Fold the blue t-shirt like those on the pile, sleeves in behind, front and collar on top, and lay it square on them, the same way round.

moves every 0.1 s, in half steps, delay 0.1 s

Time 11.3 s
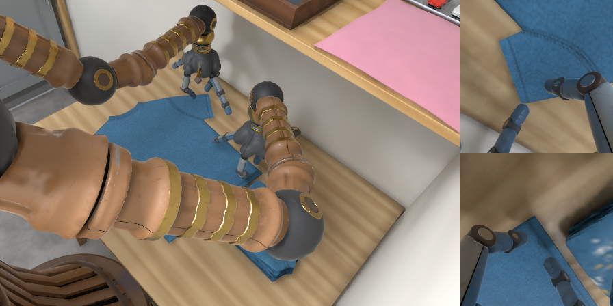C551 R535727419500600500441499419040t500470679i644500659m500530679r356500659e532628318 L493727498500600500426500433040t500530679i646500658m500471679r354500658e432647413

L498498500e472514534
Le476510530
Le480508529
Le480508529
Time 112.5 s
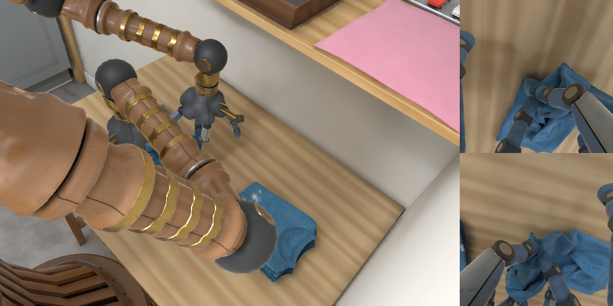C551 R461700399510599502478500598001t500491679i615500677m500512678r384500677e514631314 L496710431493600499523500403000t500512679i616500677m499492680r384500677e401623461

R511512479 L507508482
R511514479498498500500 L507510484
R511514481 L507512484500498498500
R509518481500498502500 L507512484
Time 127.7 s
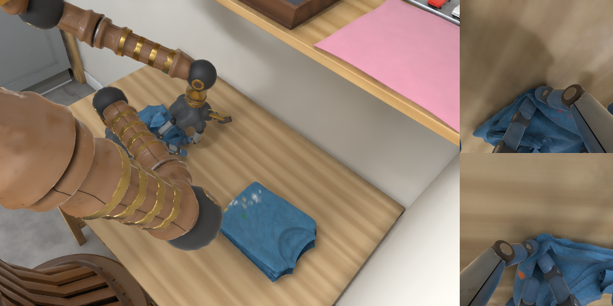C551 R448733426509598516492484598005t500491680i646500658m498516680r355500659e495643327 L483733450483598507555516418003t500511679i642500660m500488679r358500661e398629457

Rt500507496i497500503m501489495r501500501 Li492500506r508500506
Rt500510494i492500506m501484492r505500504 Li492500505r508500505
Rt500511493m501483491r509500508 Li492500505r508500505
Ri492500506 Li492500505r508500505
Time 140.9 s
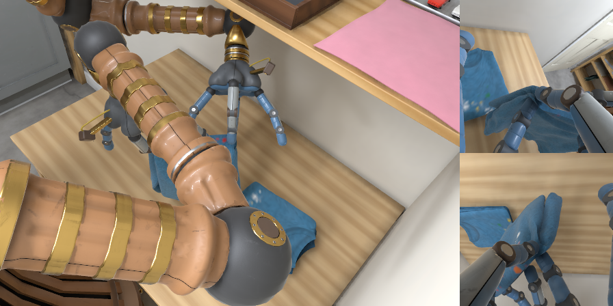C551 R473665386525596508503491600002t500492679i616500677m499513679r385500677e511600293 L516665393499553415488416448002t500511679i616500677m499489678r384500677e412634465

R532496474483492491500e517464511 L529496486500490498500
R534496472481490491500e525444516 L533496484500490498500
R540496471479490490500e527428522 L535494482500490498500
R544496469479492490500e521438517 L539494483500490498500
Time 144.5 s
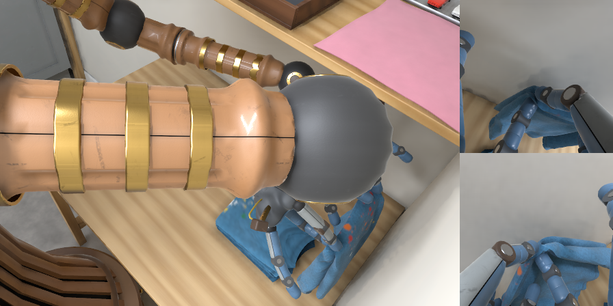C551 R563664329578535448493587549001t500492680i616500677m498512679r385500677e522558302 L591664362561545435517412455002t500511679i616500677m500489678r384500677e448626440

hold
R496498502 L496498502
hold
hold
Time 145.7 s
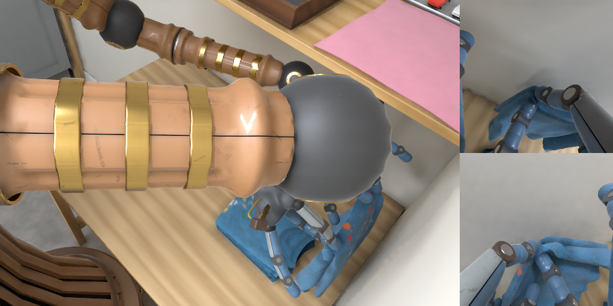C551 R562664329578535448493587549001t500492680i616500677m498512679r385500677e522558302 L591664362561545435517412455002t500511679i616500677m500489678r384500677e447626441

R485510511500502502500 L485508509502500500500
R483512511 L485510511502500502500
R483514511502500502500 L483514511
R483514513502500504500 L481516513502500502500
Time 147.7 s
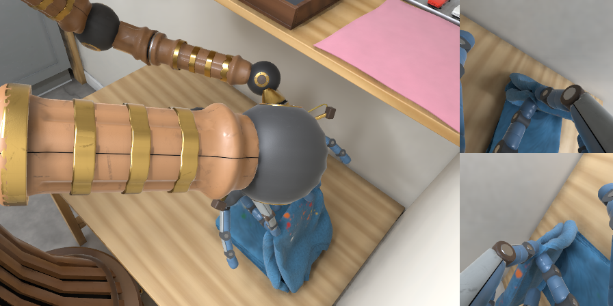C551 R539691349561560448476576560001t500492680i616500677m498512679r385500677e517577312 L567691383550563440530423444002t500511679i616500677m500489678r384500677e431635448

R473528520505502510500 L470528522506502506500e497496512
R471528520505502510500 L472526522505502508500e499494512
R473526520505502510500 L473524520505502508500e500496506
R473524520505502510500 L473526518505502508500e498498506
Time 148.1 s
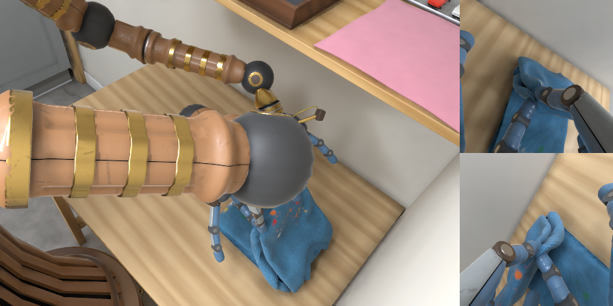C551 R533697355555566449471572563001t500492679i616500677m498512679r385500677e515582314 L561697388545568442534427440002t500511679i616500677m500489678r384500677e428636450

R475524520505502508500 L475526518506502506500
R477524518505502508500 L475524518506502506500
R475524516505502510500 L475522518506502506500
R475522516505502508500 L475522516506502506500
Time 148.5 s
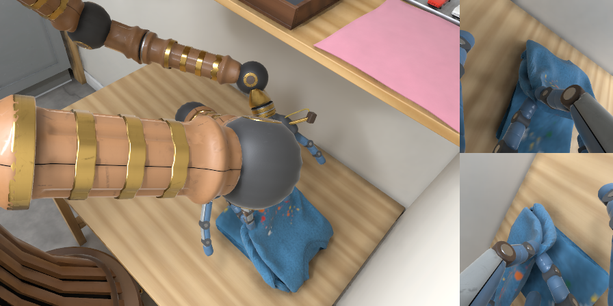C551 R527703359549572451467568566001t500492679i616500677m498513679r385500677e513586316 L555703393541572444536431437002t500511679i616500677m500489678r384500677e425637452

R477522516505502508500 L477522516504500506500
R479522515503502508500e491514511 L479522517504500506500
R481520513504502506500e491512511 L479520515506502506500
R481518513504502506500e491512507 L481518515
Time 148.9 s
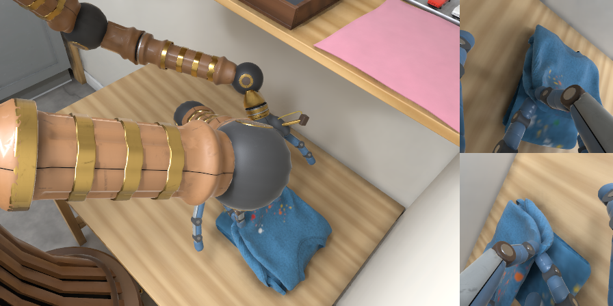C551 R522709363544576452464564568001t500492679i616500677m498513679r385500677e511590318 L550709396537576446539435435002t500511679i616500677m500489678r384500677e422638452

R481516513504502506500 L483516513504502504500
R483514509504502506500 L483514509
R490508503 L490506503502500504500
hold
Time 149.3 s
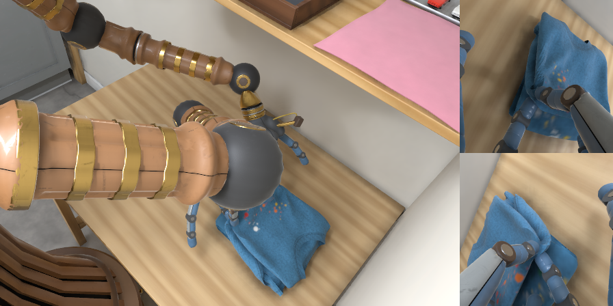C551 R519713366540579453462561570001t500492679i616500677m498513679r385500677e509593319 L547713400535578448540437433002t500511679i616500677m500489678r384500677e421638453

hold
hold
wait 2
R500498496
L500498496
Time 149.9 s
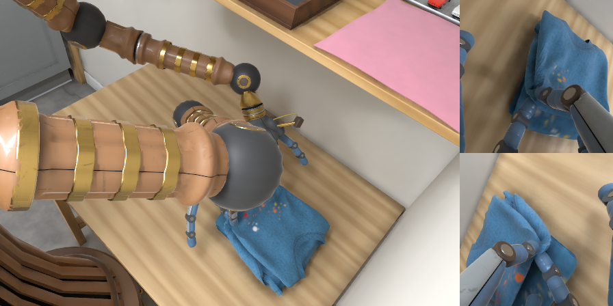C551 R519713366540579453462560570001t500492679i616500677m498513679r385500677e509593319 L547713400534578448541438433002t500511679i616500677m500489678r384500677e421638453

hold
hold
hold
hold
hold
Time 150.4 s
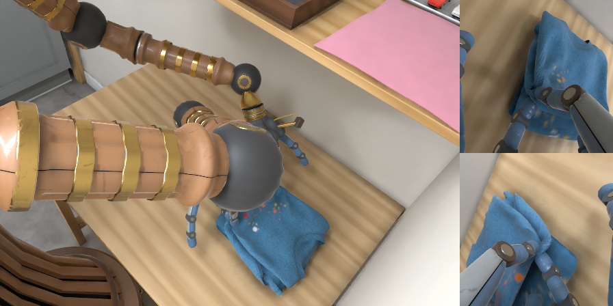C551 R519713366540579453462560570001t500492679i616500677m498513679r385500677e509593319 L547713399534578448541438433002t500511679i616500677m500489678r384500677e422638453

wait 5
R496504502 L494502502
R492508505502500502500 L490506505
R487510507 L487508509502500502500
R487510507502500502500 L487510509e508492507
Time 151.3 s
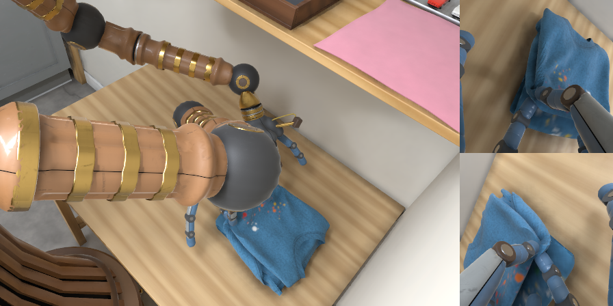C551 R518714367539580454462560571001t500492679i616500677m498513679r385500677e509594319 L546714400534578448541438433002t500511679i616500677m500489678r384500677e421638453

R485512509502500502500 L485512509502502502500
R485514511502502502500 L485512513
R485514511502502502500 L485514513502500502500
R487512511502500502500 L485514511
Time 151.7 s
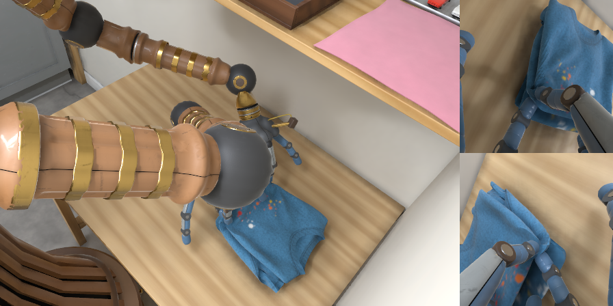C551 R515717370537581454461558571001t500492679i616500677m498513679r385500677e507596321 L543717403533579448541439432002t500511679i616500677m500489678r384500677e419638454

R485512509502500504500 L485512509502500502500
R485512509 L487512509
R487510509502500502500 L487510509502500502500
R489510509 L487508509
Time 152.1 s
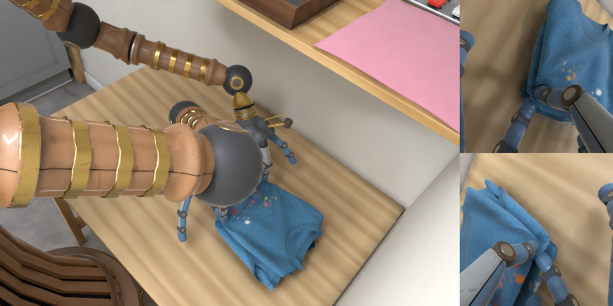C551 R512720373535582455460557572001t500492679i616500677m498513679r385500677e504599324 L541720406532580449542440432002t500511679i616500677m500489678r384500677e417639454

R491508507 L489506507
R492506505502500502500 L492506505
R492506503 L492506505
R492504501 L494504504502500500500
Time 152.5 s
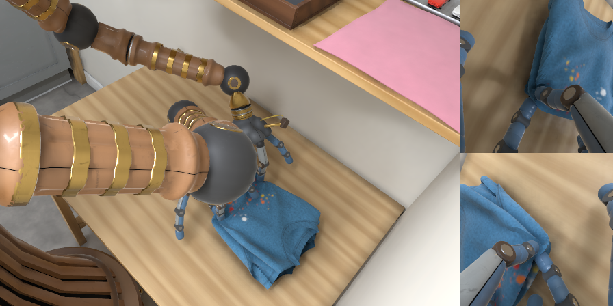C551 R511722375534583455459556572001t500492679i616500677m498513679r385500677e503600325 L539722408531580450542441432002t500511679i616500677m500489678r384500677e416639454

R494502500
hold
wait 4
Rt500508495i503500499m502488493r497500499 Lt500492495i502500499m500511493r497500499
Rt500497497i513500493m502498496r485500492 Lt500501498i514500493m500500497r486500492
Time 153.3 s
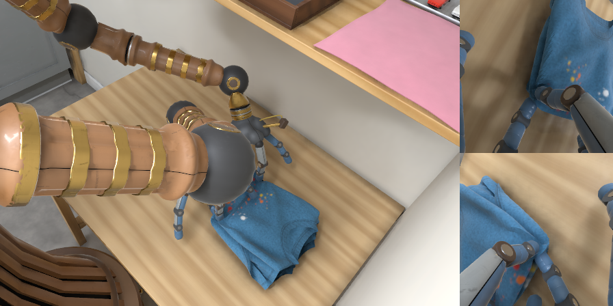C551 R510723375534583455459556572001t500492679i616500677m498513679r385500677e502601326 L538723408531581450542441431002t500511679i616500677m500489678r384500677e415640454

Rt500485500i521500488m502510499r478500487 Lt500512500i524500486m500489500r483500490
Rt500482501i522500486m502514500r476500484 Lt500515500i522500486m501485501r479500487
Rt500485501i518500487m501515502r482500487 Lt500514501i514500489m501486502r481500486
Rt500494500m501508502 Lt500506500i509500492
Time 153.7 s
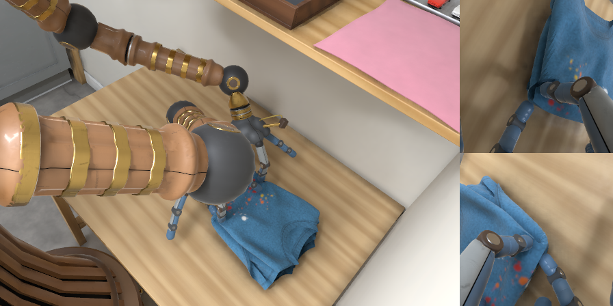C551 R510723375534583455459556572026t500476679i638500664m500522678r361500663e502601325 L538723409531581450543441431026t500524678i639500663m500478678r362500665e415640454

Rm500503501 Lm500497500
Li503500497r497500497
R498498500t500499500m500501500 L496498498t500501500m500499500r497500497
R496496502 L494496500r497500497
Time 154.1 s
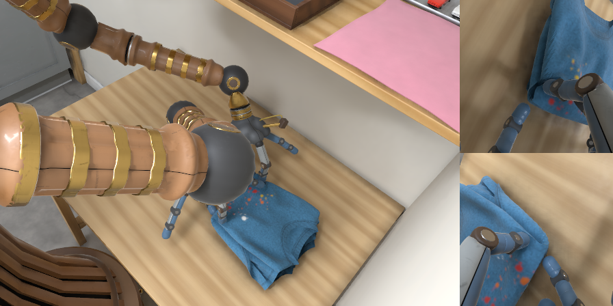C551 R510723375534583455459556572035t500473679i645500658m500527679r354500657e502601325 L538723409531581450542441431034t500527678i645500658m500473678r360500663e415640454

R494494504t500498500m500502500 L492494503t500502500m500498500r494500495
R492494503 L490492503
R490490503t500497500m500503500 L490490503t500503500m500497500r493500493
R488486505t500498500e501490512 L488488505r497500497
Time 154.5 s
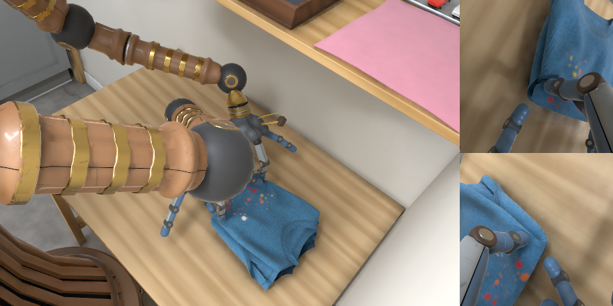C551 R509722377534583455459556572038t500471679i645500658m500529679r354500657e502601326 L537722410531581450542441431038t500529678i646500657m500471678r356500659e414640454

R487484507t500497500m500503500 L487484507t500503500m500496500r498500498
R487482509 L485482509e495494514
R483476509t500496500m500504500 L485476511t500504500m500496500r496500496
R481470511 L483468515
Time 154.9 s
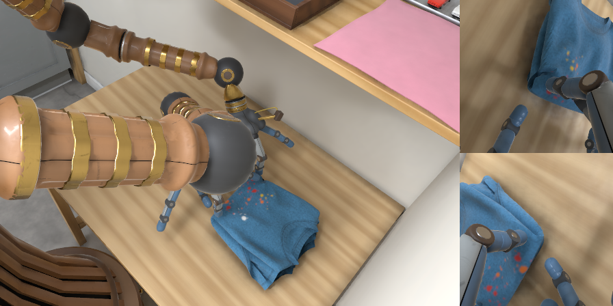C551 R506718379534583456459556572045t500468679i645500658m500532679r354500657e502599328 L534718412531581450543441431045t500532678i646500657m500468678r357500660e410640456

R479462513t500496500m500505500 L481462515t500505500m500495500
R477454512500502502500t500497500 L481456517502500498500r496500496
R475452512t500496500m500504500 L481450519t500504500m500496500e481494519
R475448512500500502500m500503500 L481446519500500498500e482492523
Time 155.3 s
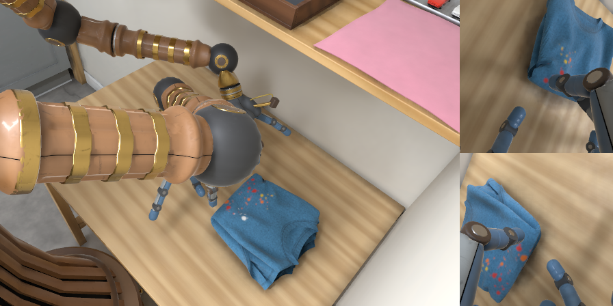C551 R502710382533583456459555573054t500463679i646500658m500537679r354500657e504596329 L531710416533581451542441431055t500538678i646500657m500463678r357500660e405641458

R475446512500500502500 L481448521500500498500e483492521
R475448512 L481448521e485492519
R475450512500500502500 L481448519500500498500e485492517
R473450510 L481448519500500498500
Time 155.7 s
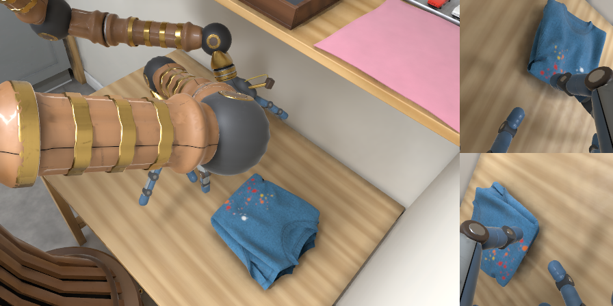C551 R496698385532584456458554573059t500461679i646500658m500539679r354500657e506591330 L527698422534581452541441431059t500540678i646500657m500461679r357500660e399640462

R473450510500500502500e505476510 L483450519500500498500
R475450508500500502500e505474512 L483452519500500496500
R479452509500500502500 L485454517
R479456509 L485456517498500498500
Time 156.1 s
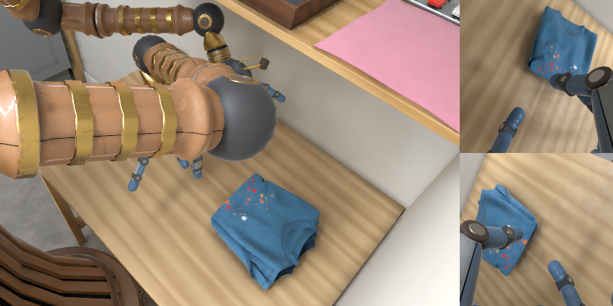C551 R491687388532584457457553573059t500461679i646500658m500539679r354500657e507585332 L523687426537580452540440431059t500540678i646500657m500461679r357500660e393639465

R481460507e501476514 L487458515498500496500
R482464505500500502500e502460522 L487464515
R486474503e503462520 L491474509500500498500
Re499482514 L496486502
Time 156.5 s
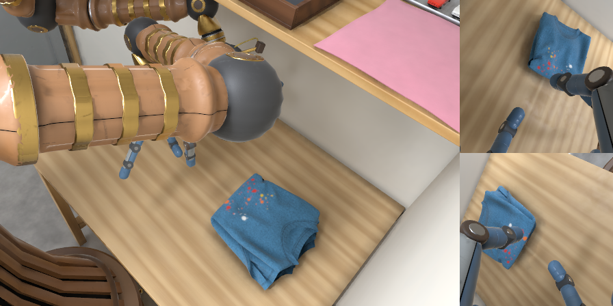C551 R487679390531585457457553573059t500461679i646500658m500539679r354500657e508579334 L520679430539579452539439431059t500540678i646500657m500461679r357500660e390638467

hold
R500498496
hold
hold
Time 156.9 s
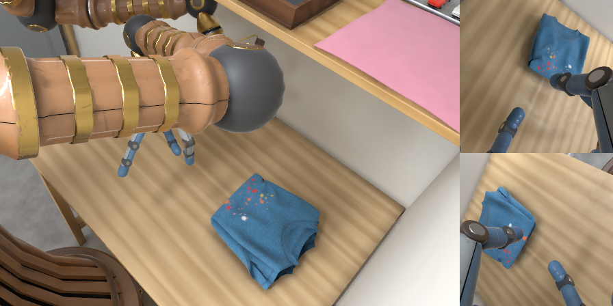C551 R486678390530585457457553573059t500461679i646500658m500539679r354500657e508576336 L520678430539579452539439431059t500540678i646500657m500461679r357500660e389638467

R507508486498498500500t500498500m500502500
R516518471494496498500t500497500
R523524461494494496500t500496500m500504500
R527526456494494496500t500498500m500502500
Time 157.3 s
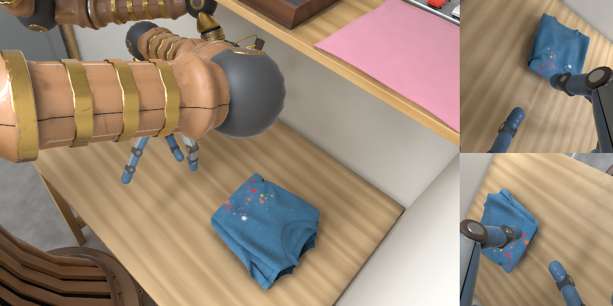C551 R489681386532583455456555571063t500458679i646500658m500541679r354500657e509577334 L520678430539578452539439431059t500540678i646500657m500461679r357500660e389638467

R531528452492494495500t500496500m500504500
R534532448490494495500t500498500e505506484
R534534446490492495500t500495500m500505500e505506484
R534534446492492495500t500498500m500502500e505508482
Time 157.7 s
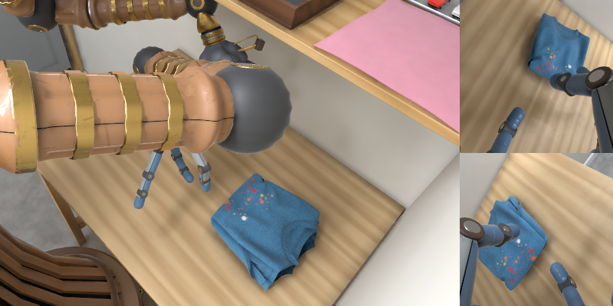C551 R497688376537579452454561565071t500455679i646500658m500545679r354500657e510579330 L520678430539579452539439431059t500540678i646500657m500461679r357500660e389638467

R534534446492494495500t500495500m500506500
R534532446492494493500t500498500m500503500
R530530450492492493500t500495500m500506500
R527528454492494495500t500498500m500502500
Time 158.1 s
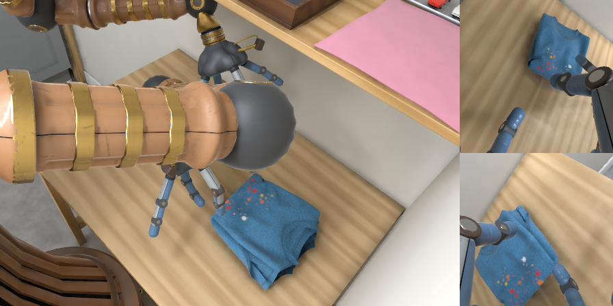C551 R505696364543574449453567558080t500450679i646500658m500550679r354500657e511581325 L520678430539578452539439431059t500540678i646500657m500461679r357500660e389638467

R523524461494496496500t500496500m500504500
R518518469496496496500e500502496
R511510481
hold
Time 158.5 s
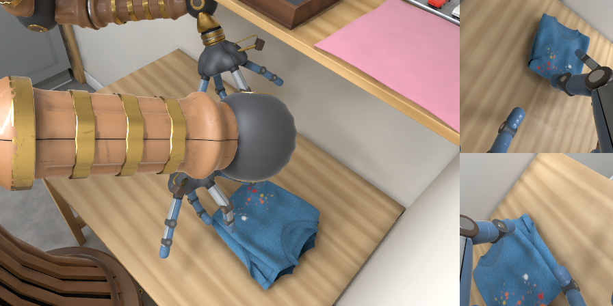C551 R510701357547571447453571553088t500446679i646500658m500554679r354500657e512583323 L520678430539578452539439431059t500540678i646500657m500461679r357500660e389638467

hold
hold
R496496500506504500500
R492494503512510501500
R492492505516512501500
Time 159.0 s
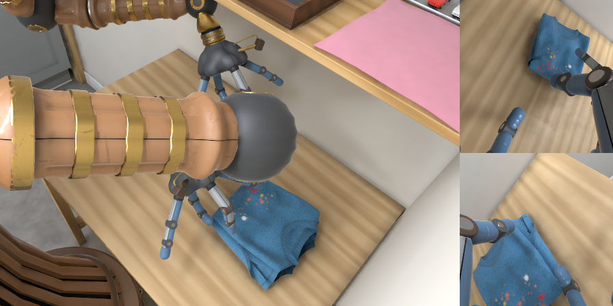C551 R510701357546572448454570555089t500446679i646500658m500554679r354500657e512583322 L520678430539578452539439431059t500540678i646500657m500461679r357500660e389638467

R490492505520514501500
R489490507522516500500
R489490509522518500500
R487490509524520498500
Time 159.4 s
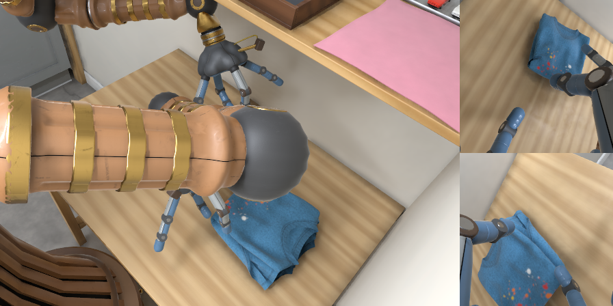C551 R508699359541579454461560569089t500446679i646500658m500554679r354500657e515582315 L520678430539578452539439431059t500540678i646500657m500461679r357500660e389638467

R485490509526520496500
R487490509526520494500e508500466
R485490509526520494500
R485490511527522492500
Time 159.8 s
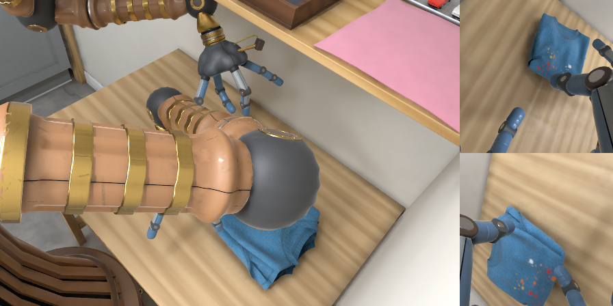C551 R505697362537586464475546585089t500446679i646500658m500554679r354500657e516582307 L520678430539578452539439431059t500540678i646500657m500461679r357500660e389638467

R485490511527522490500
R483490511525520488500
R483490511523520486500
R483492509523520486500
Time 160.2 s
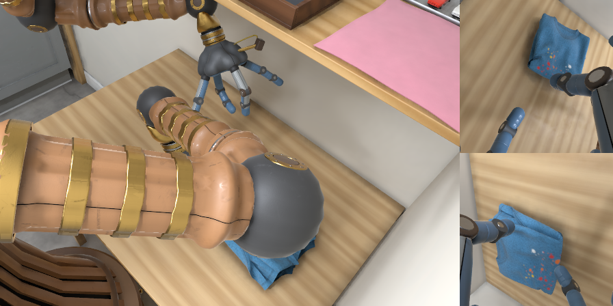C551 R502695365539589476493529595089t500446679i646500658m500554679r354500657e517585300 L520678430539578452539439431059t500540678i646500657m500461679r357500660e389638467

R485492509521520485500
R485492509519520483500e492518503
R485492509517518483500
R487492509515516485500
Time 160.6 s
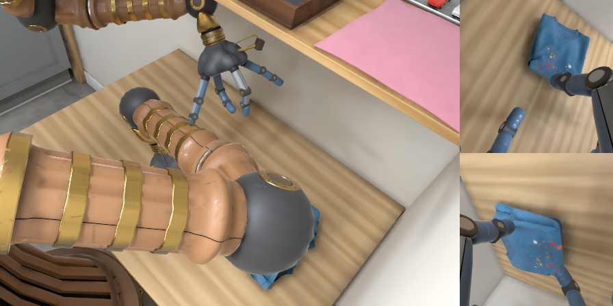C551 R499694368546587483511513598089t500446679i646500658m500554679r354500657e515590299 L520678430539578452539439431059t500540678i646500657m500461679r357500660e389638467

R487494507513514485500
R489494507511512487500
R490496505509510489500
R494498502505506492500
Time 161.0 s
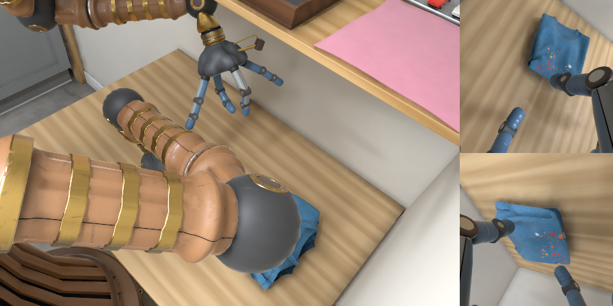C551 R497692371553583486524501597089t500446679i646500658m500554679r354500657e513594300 L520678430539578452539439431059t500540678i646500657m500461679r357500660e389638467

hold
hold
hold
Re497510492
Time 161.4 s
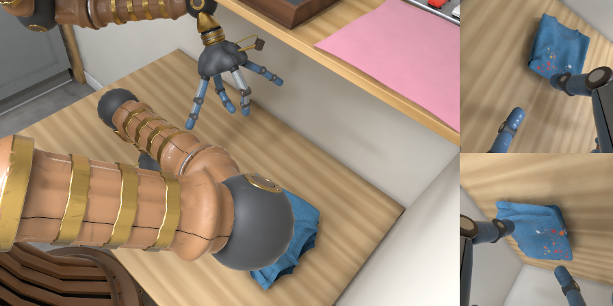C551 R497692371556582486526498596089t500446679i646500658m500554679r354500657e512596301 L520678430539578452539439431059t500540678i646500657m500461679r357500660e389638467

Re486534475
Re477552462 L498498498
Re473556460
Re470556464
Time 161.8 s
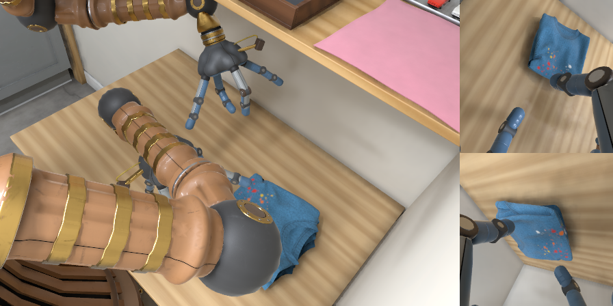C551 R497692371555582486526499597089t500446679i646500658m500554679r354500657e509603297 L520678430539578452539439431059t500540678i646500657m500461679r357500660e389638467

Re466554466
Re464552469
Re462552471
Re460552473
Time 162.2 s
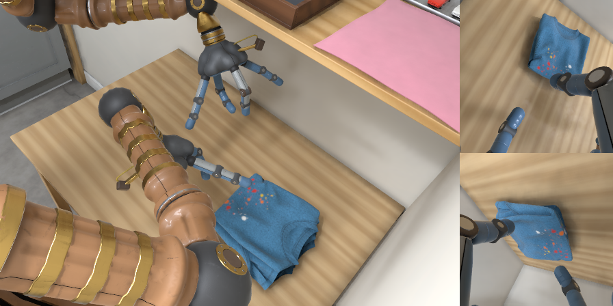C551 R497692371555582486526499597089t500446679i646500658m500554679r354500657e501615289 L520678430539578452539439431059t500540678i646500657m500461679r357500660e389638467

Re458550475
Re455548477
Re453546481
Re451544483
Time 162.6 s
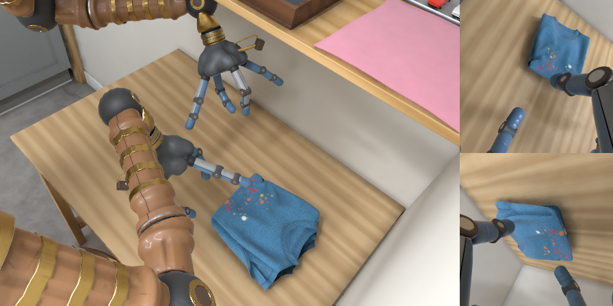C551 R497692371555582486526499597089t500446679i646500658m500554679r354500657e492626283 L520678430539578452539439431059t500540678i646500657m500461679r357500660e389638467

Re449544484
Re449542486
Re447540488
R498498498e445538490
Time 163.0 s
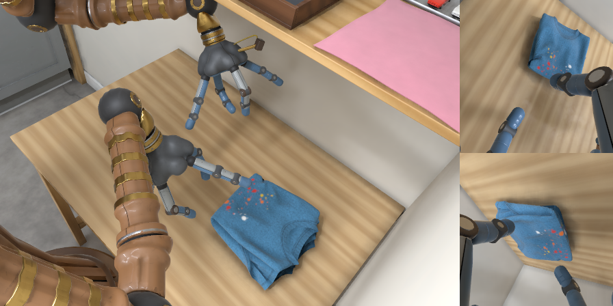C551 R497692371555582486526499597089t500446679i646500658m500554679r354500657e480636280 L520678430539578452539439431059t500540678i646500657m500461679r357500660e390638467

Re444536494
Re444536496
Re442534498
Re440532500
